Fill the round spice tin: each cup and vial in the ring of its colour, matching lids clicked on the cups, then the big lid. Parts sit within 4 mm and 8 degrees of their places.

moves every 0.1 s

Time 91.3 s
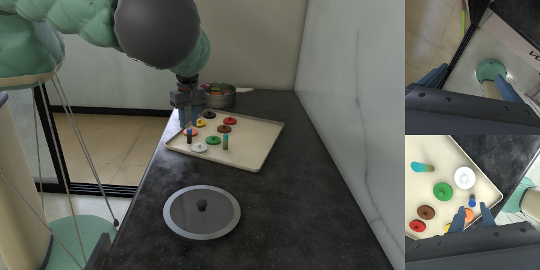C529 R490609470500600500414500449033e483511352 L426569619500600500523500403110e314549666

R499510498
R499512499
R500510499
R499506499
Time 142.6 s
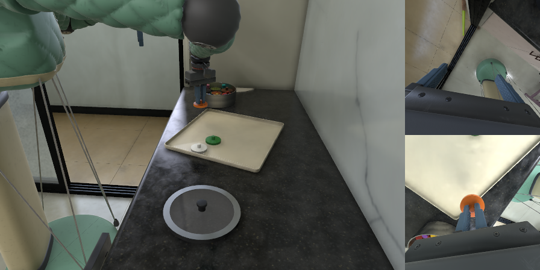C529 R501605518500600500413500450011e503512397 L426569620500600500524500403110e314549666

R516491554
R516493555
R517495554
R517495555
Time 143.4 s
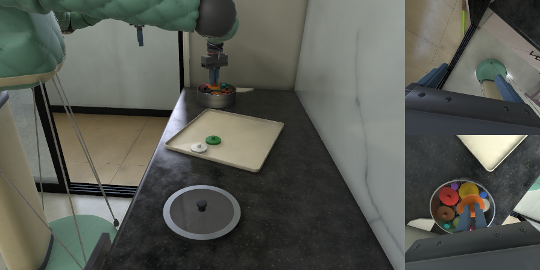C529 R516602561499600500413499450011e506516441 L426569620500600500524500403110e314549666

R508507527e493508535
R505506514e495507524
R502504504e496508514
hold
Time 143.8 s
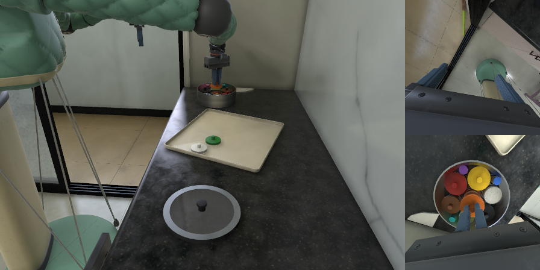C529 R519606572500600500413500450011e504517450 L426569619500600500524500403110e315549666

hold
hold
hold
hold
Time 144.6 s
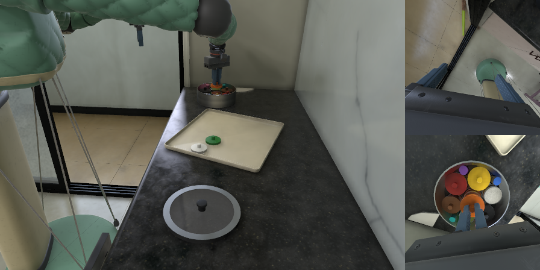C529 R519605572500600500413500450011e504517450 L426569619500600500524500403110e314549666

hold
R499505499
R499512500
R499519499
R500521499
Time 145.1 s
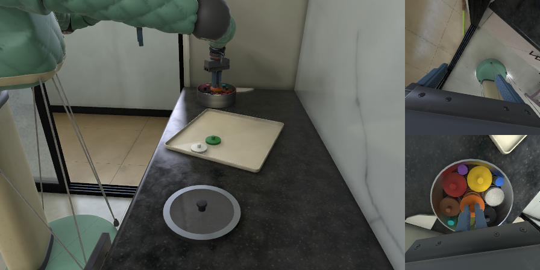C529 R519609572500600500413500450011e503520451 L426569620500600500524500403110e314549666

R499520499
R499516499
R499516498
R499517498
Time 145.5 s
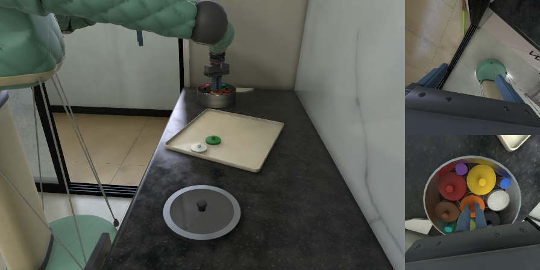C529 R519615572500600500413500450011e503523452 L425568619500600500524500403110e314549666

R499518498
hold
hold
hold
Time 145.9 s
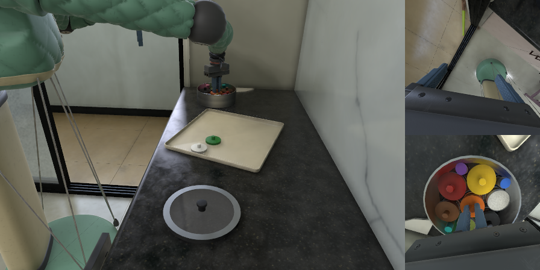C529 R519615572500600500413500450011e502523453 L425569619500600500523500403110e315549666

R499509498500500500510
R498501498
R498499498
R498498497
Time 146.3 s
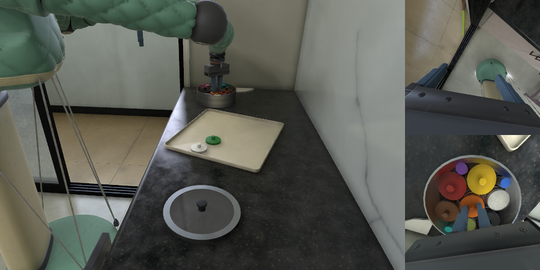C529 R519615573500600499414500450021e503523452 L426569620500600500524500403110e315549666

R498494497
R498488497
R498481497
R499478493
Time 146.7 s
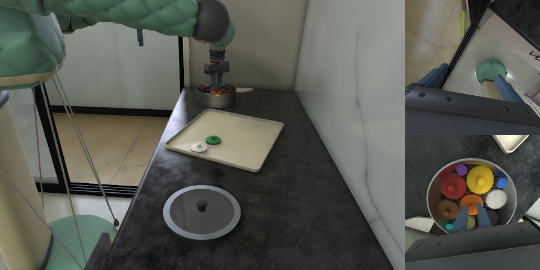C529 R519611572500600500413500450021e503520451 L426568620500600500524500403110e314549666

R498481482
R498485469500500500506
R497490456
R497492447
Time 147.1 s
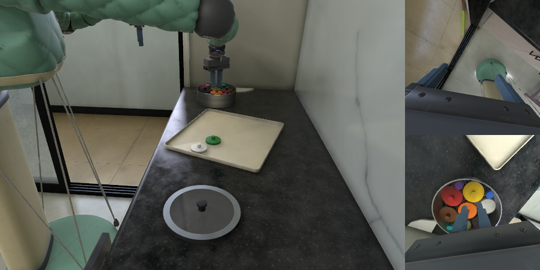C529 R518606563501600500414500450021e506516438 L426569620500600500524500403110e314549666

R496496444
R496497445
R496499446
R496500444e497497452
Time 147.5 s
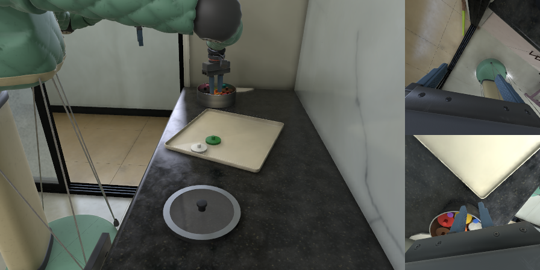C529 R517604538501600500414501450027e506514416 L426568619500600500524500403110e314549666

R496501445e495497454
R496502444e493497453
R496502445e491498454
R496503444e489498453
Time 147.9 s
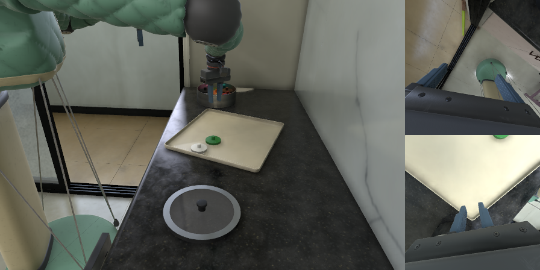C529 R515605515501600500414501450027e503512395 L426568619500600500524500403110e314549666

R496504444e487499454
R496505445e486498457
R497506445
R497507446
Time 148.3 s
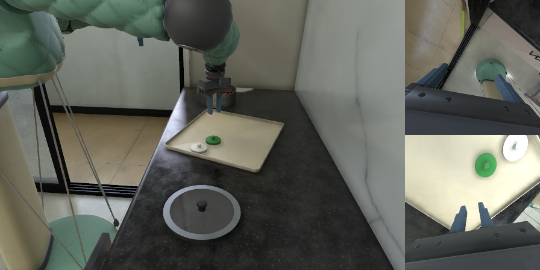C529 R513607495501600500414501450027e496510374 L426568619500600500524500403110e314549665

R496509449
R496510455
R498512467
R498514480
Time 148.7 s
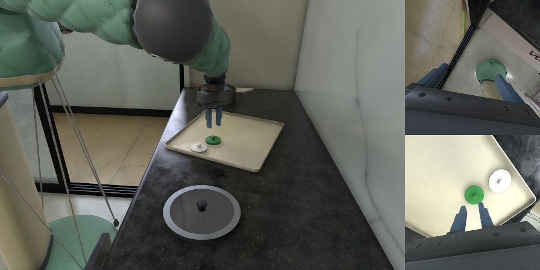C529 R512612474500600500414500450027e488511359 L426568619500600500524500403110e314550666

R499514491
R499512497e502504504
R499506499
hold
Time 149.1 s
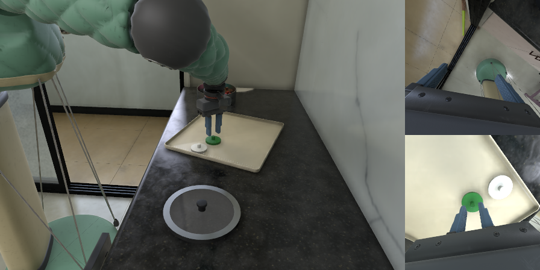C529 R511617472500600500414500450027e487513358 L426569620500600500524500403110e314549665

hold
hold
R500504499
R500510499
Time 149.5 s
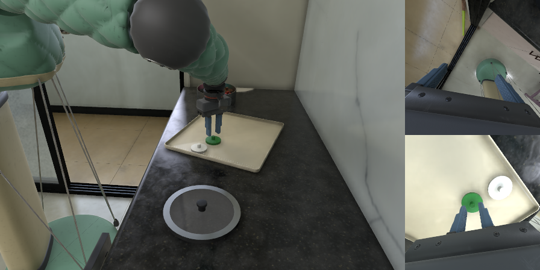C529 R511618472500600500414500450027e487513358 L426568619500600500523500403110e314549666

R500514499
R499512499
R499507499
hold
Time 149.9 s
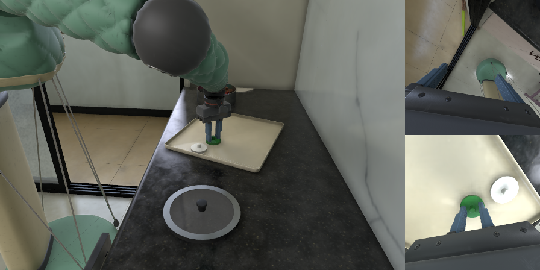C529 R511623472500600500414500450027e487515359 L426569620500600500524500403110e314549666

hold
hold
R499500499500500500480
hold
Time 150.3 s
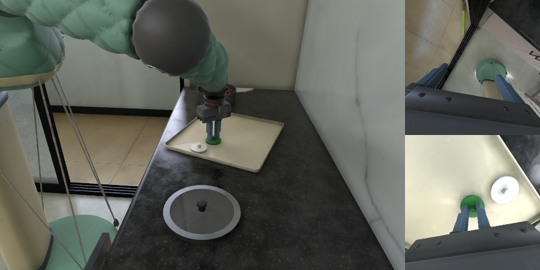C529 R512623472500600500414500450012e487515359 L426569619500600500524500403110e314549666

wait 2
R499499499
R499494499
R499488500
R500480506
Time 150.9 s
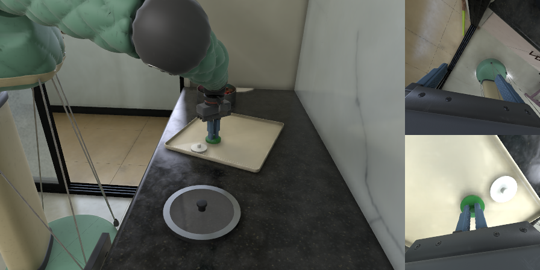C529 R511621472500600500414500450011e487515359 L426569620500600500524500403110e314549666

R500475514
R501474529e515492525
R502476542e520495537
R502481550e522498545
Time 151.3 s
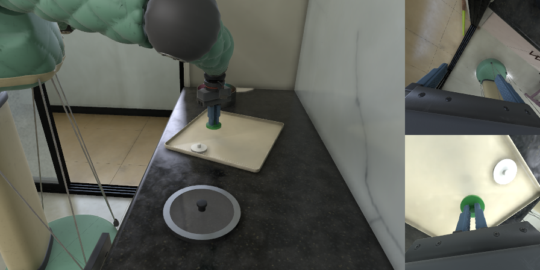C529 R512611483500600500414500450011e492511367 L426568619500600500524500403110e314549665

R502485552e521500548
R502486553e519502549
R502488552501500500500e517502551
R501490553
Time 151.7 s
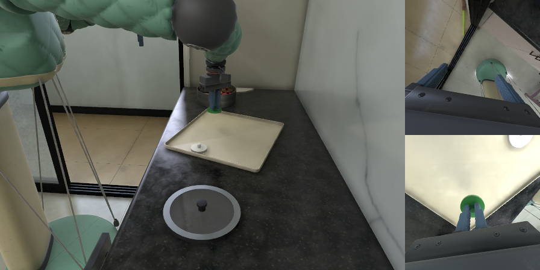C529 R514606503500600499413500450011e500511386 L426569620500600500524500403110e314549666

R502491553
R502493553
R502493553
R501494554
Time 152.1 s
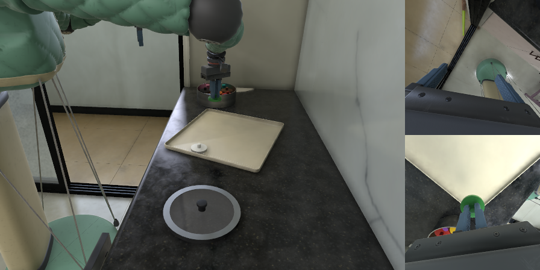C529 R515603528500600500414500450011e505512407 L426569620500600500524500403110e314549666

R502494555
R502496554e502504558
R502496552
R502497552
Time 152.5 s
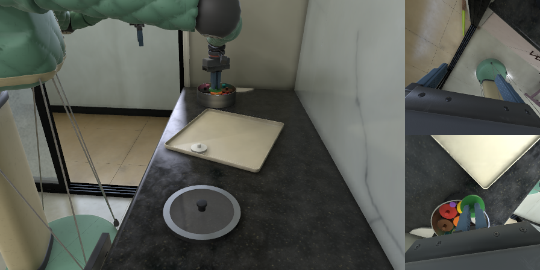C529 R517602551500600500414500450011e507513429 L426569620500600500524500403110e314549666

R502498553
R502499555
R501501553
R501503545
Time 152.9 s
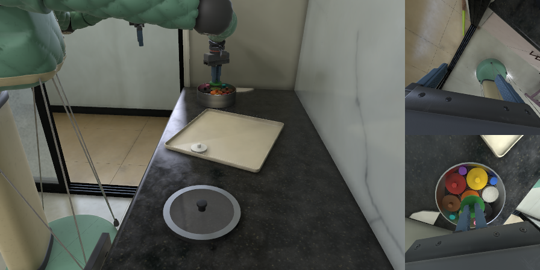C529 R518602574500600500414499450011e504516452 L426569620500600500524500403110e314549666

R501505537
R501505525
R500505513
R500502503
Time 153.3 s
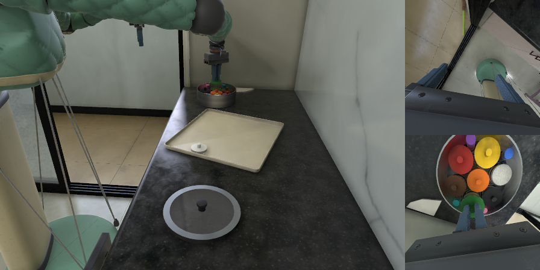C529 R519605586500600500414500450011e501518464 L426569620500600500524500403110e315549666

hold
hold
hold
R499505500
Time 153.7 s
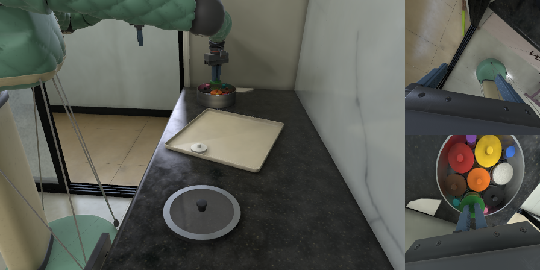C529 R519605586500600500414500450011e501519464 L426568619500600500524500403110e314549666

R499512500
R499519500
R499521499
R499520499
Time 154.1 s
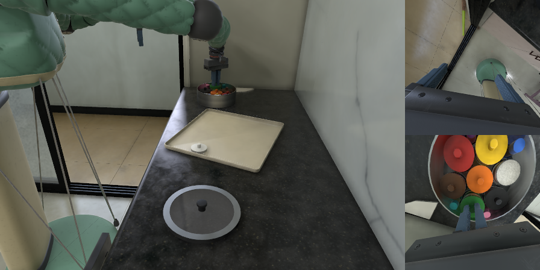C529 R519613587500600500414500450011e499523466 L426569620500600500524500403110e314549666

R500516499
R499516498
R499517498
R499518498
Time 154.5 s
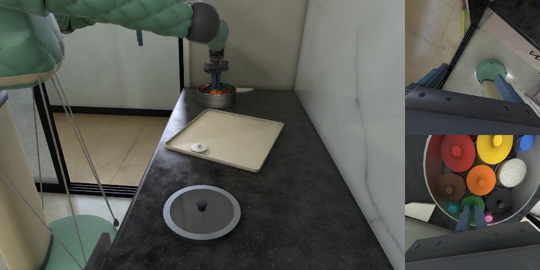C529 R519615587500600501414501450011e499524467 L425568619500600500523500403110e315549666

hold
hold
hold
R499509498500500500510
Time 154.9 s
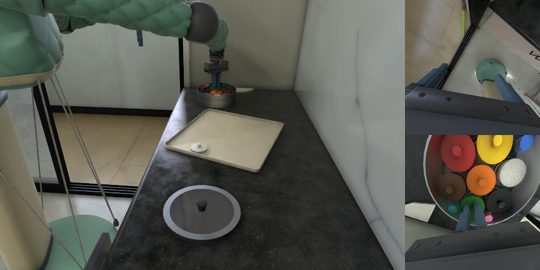C529 R519615587500600500414500450011e498525467 L425569619500600500523500403110e315549666

R498501498
R498499498
R498498498
R498493498
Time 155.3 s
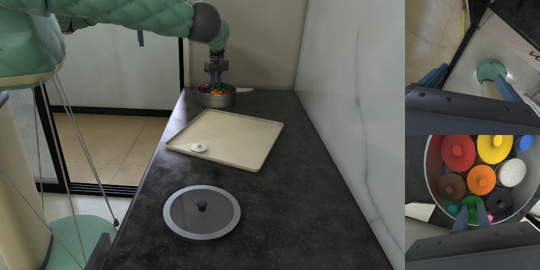C529 R519615587500600500414500450021e499524466 L426569620500600500524500403110e315549666

R498487497
R498481495
R498479491
R497481479
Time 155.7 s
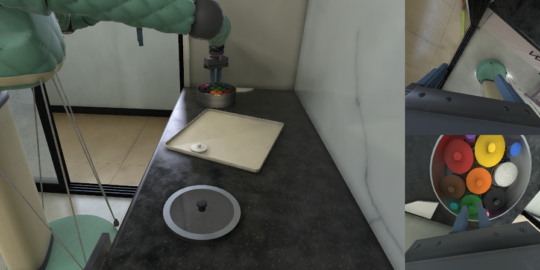C529 R519609585500600500414500450021e501520463 L426568620500600500524500403110e314549666

R495486466500500500506
R494491453
R492493446
R492495441
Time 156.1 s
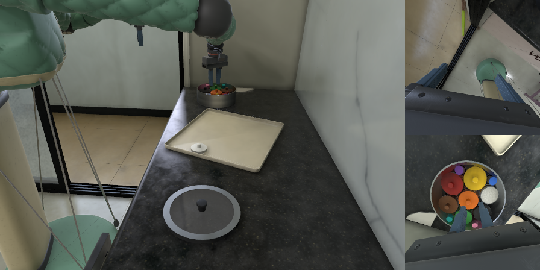C529 R516605568501600501414501450027e505517445 L426568619500600500523500403110e315549666

R491496442
R491498443e503496454
R491499443e501496453
R491500443e499498452
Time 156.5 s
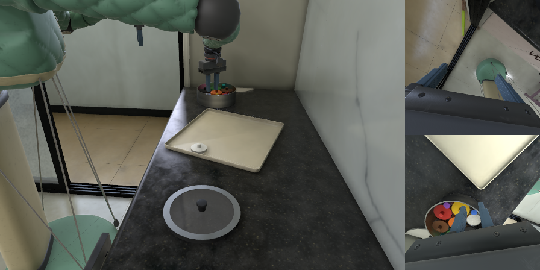C529 R513604548501600501414501450027e506514422 L426568619500600500524500403110e314549665

R491501442e497499452
R492501441e495497451
R492500444
R491502441
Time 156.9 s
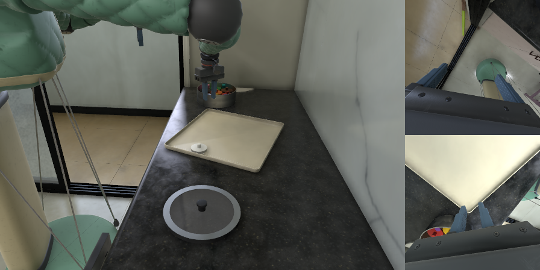C529 R509605521500600501414501450027e504512400 L426568619500600500524500403110e314549666

R491502442
R492502443
R492503442e484497452
R491504443e483495455
